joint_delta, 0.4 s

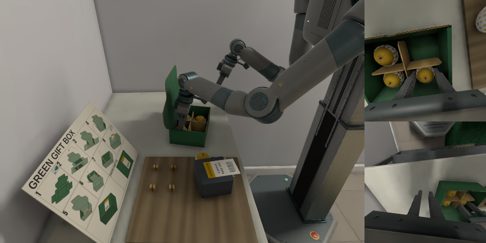R joints -6 -8 5 130 -1 -101 7, 459 -211 115, 39 8 -92, 21 96 17, 22. L joints 42 7 -59 71 33 -84 38, 636 8 34, 13 -3 -99, 22 98 0, 58. Torso joints 927. Base. Camera 635 897 689, 0 -83 -56, -100 1 -1

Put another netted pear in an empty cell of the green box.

L499500500499500501499515 B500500500
